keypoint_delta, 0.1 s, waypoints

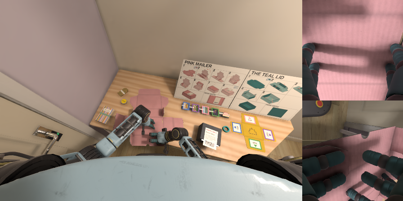R 14 763 142, -61 79 1, -79 -61 1, 22, tips 18 -17 107, 19 20 109, -19 20 109, -19 -18 107. L -47 761 240, 0 100 0, -100 0 1, 112, tips 19 66 131, 19 -66 131, -19 -66 131, -19 66 131. Base. Head 0 60. Camera 776, 0 86 50, 100 0 0

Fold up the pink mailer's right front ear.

R510451507504503500497498500t500496502i500500500m500500500r500495503 L498509500513501499491499497t500495502i500507502m500505502r500492503 B501500500 E500499
